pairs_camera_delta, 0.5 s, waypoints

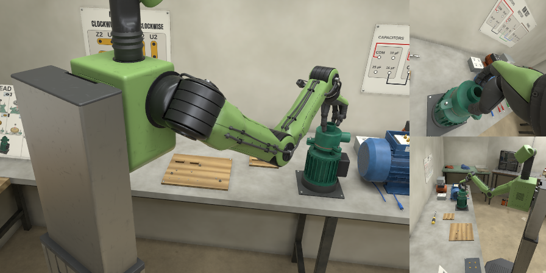R 433 -41 1242, 3 89 45, 75 -32 58, 56, tips 15 12 124, 24 82 125, 6 83 125, -10 40 66. Base. Camera 767, 2 -89 -46

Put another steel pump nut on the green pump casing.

position x=-12 y=-28 z=-20 rotation rx=+7.5 ry=+3.0 rz=-6.9 grip=+1 thumb thumb_x=+0 thumb_y=+0 thumb_z=+0 index index_x=+0 index_y=+0 index_z=+0 middle middle_x=+0 middle_y=+1 middle_z=+0 ring ring_x=+0 ring_y=+0 ring_z=+0 | base forward=+0 left=+0 turn_left=-0.1
